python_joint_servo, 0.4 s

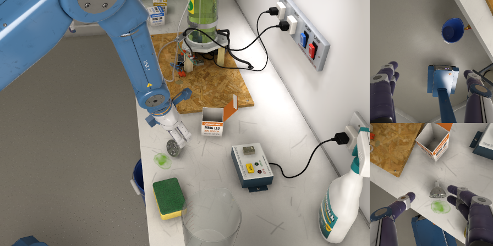R joints 129 23 109 15 5 71, 580 -303 88, 41 8 -91, -24 -95 -19, 64, tips 0 -41 145, 12 40 147, -12 40 147. L joints 126 0 67 0 -58 90, 659 225 209, 0 0 -100, 0 -100 0, 126, tips 0 75 145, 12 -74 147, -12 -74 147. Torso joints 765. Camera 44 -731 764, 59 43 -69, 59 -81 0
right.servo_j([2.259, 0.397, 1.901, 0.257, 0.079, 1.235])
right.gripper.move(0.064)
right.move_thumb(0.000, -0.041, 0.145)
right.move_index(0.012, 0.040, 0.147)
right.move_middle(-0.012, 0.040, 0.147)
left.servo_j([2.202, 0.000, 1.172, 0.000, -1.015, 1.570])
left.gripper.move(0.126)
left.move_thumb(0.000, 0.075, 0.145)
left.move_index(0.012, -0.074, 0.147)
left.move_middle(-0.012, -0.074, 0.147)
torso.move(0.765)

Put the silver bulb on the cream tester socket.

right.servo_j([2.210, 0.270, 2.134, 0.191, 0.591, 1.368])
right.move_thumb(0.000, -0.042, 0.145)
right.move_index(0.012, 0.041, 0.147)
left.servo_j([2.201, -0.001, 1.169, 0.000, -1.017, 1.571])
